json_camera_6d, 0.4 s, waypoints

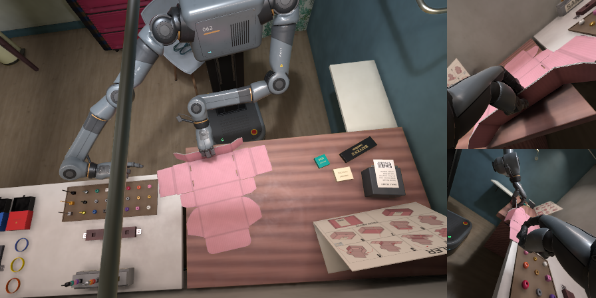R -416 98 1060, 43 28 86, 90 -17 -39, 0, tips 35 77 95, 30 110 120, 6 40 65, -13 38 60. L -77 17 1079, 14 51 85, -18 -83 53, 0, tips 17 -37 123, 24 -52 124, 6 -52 124, -13 -52 121. Base. Camera 1858, -10 -34 -94
{"right": {"position": [-0.416, 0.098, 1.060], "rotation": [-0.040, -0.944, 0.326, 0.904, -0.173, -0.391], "gripper": 0.000, "thumb": [0.035, 0.077, 0.095], "index": [0.030, 0.110, 0.120], "middle": [0.006, 0.040, 0.065], "ring": [-0.013, 0.038, 0.060]}, "left": {"position": [-0.077, 0.017, 1.079], "rotation": [-0.973, 0.230, 0.025, -0.183, -0.830, 0.528], "gripper": 0.000, "thumb": [0.017, -0.037, 0.123], "index": [0.024, -0.052, 0.124], "middle": [0.006, -0.052, 0.124], "ring": [-0.013, -0.052, 0.121]}, "base": [0.000, 0.000, 0.000]}

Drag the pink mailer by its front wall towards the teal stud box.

{"right": {"position": [-0.416, 0.098, 1.060], "rotation": [-0.039, -0.944, 0.326, 0.904, -0.173, -0.391], "gripper": 0.000, "thumb": [0.035, 0.077, 0.094], "index": [0.030, 0.110, 0.121], "middle": [0.006, 0.040, 0.064], "ring": [-0.013, 0.038, 0.060]}, "left": {"position": [-0.075, 0.013, 1.073], "rotation": [-0.974, 0.226, 0.021, -0.184, -0.840, 0.510], "gripper": 0.000, "thumb": [0.020, -0.064, 0.111], "index": [0.023, -0.039, 0.118], "middle": [0.006, -0.043, 0.119], "ring": [-0.013, -0.047, 0.119]}, "base": [0.000, 0.000, 0.000]}
